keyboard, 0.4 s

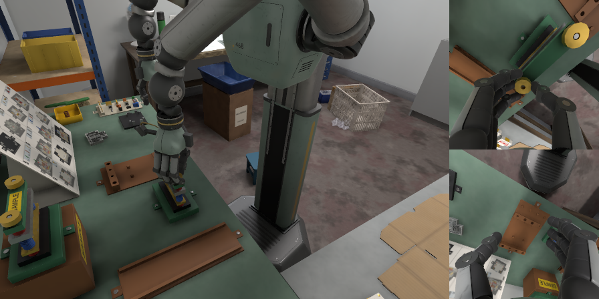R -222 390 811, 4 100 -2, 88 -4 -47, 79, tips 0 -49 145, 23 47 147, 0 48 147, -23 47 147. L -123 459 533, -1 100 -4, 40 4 92, 23, tips 0 19 145, 23 -12 145, 0 -21 147, -23 -11 145. Base. Camera 600, 0 58 81, 100 0 0

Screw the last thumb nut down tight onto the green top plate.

L> s1 e1 z2 thumb 0 8 2 index 0 -1 0 middle 0 -9 2 ring 0 0 -1
